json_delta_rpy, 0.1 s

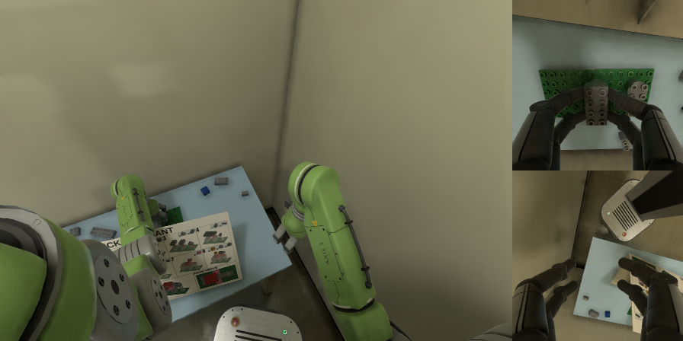R 342 -56 313, 0 0 -100, -77 63 0, 60, tips 18 -38 146, 18 37 147, -18 37 147, -18 -38 147. L 410 479 43, 1 0 -100, -51 86 0, 25, tips 18 18 146, 18 -23 146, -18 -21 145, -18 19 145. Base. Camera 99 9 930, 57 10 -81, 17 -99 0

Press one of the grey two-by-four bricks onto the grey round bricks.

{"left": {"position": {"x": 1.1, "y": 0.4, "z": 4.7}, "grip": 0.08}}
